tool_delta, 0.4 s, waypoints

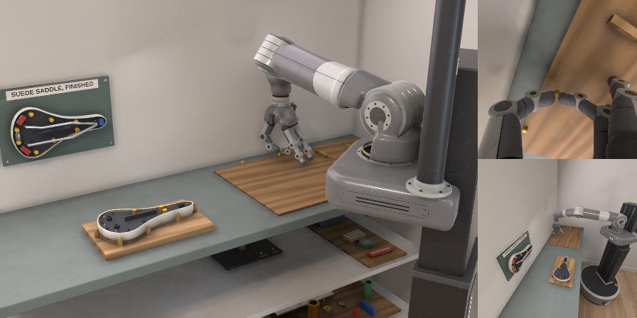R 139 769 2002, 0 100 0, 81 -1 -58, 4, tips 0 -16 158, 30 100 174, 0 12 160, -30 107 171. Base. Camera 803, 0 37 93, 100 1 0

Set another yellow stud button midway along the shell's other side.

R499501457500500500496t500506497i500497501m500491495r500501498 B500500500
